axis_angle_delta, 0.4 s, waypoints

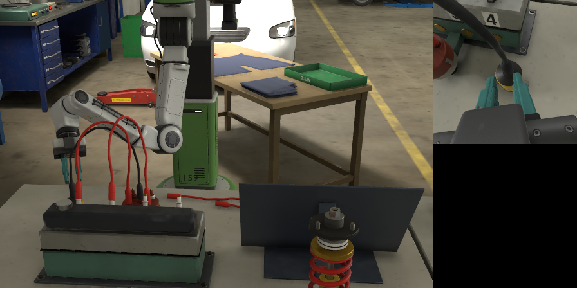R 760 -248 921, 64 26 -72, 39 -92 2, 25. Base. Camera 2138 318 1578, -93 -9 -36, -9 100 -1

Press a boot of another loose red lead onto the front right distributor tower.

position: -0.6 -0.1 0.4; rotation: -0.39 0.72 0.57 0.9
base: 0.0 0.0 0.0
